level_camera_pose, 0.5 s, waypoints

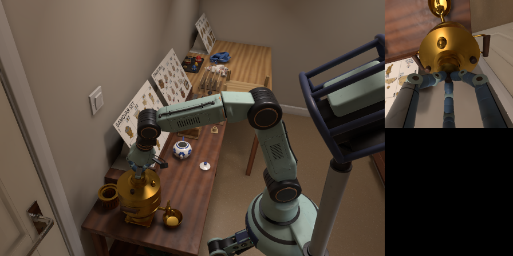R -154 767 727, -21 97 13, -84 -11 -53, 9, tips 0 -13 143, 10 6 142, -10 6 142. Base. Camera 1039, 4 61 79, 100 -6 0
R461692432479597513416489447009t500500500i500500500m500500500 B500500500

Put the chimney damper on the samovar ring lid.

R462691432479597513416489447005t500499500i501500500m499500500
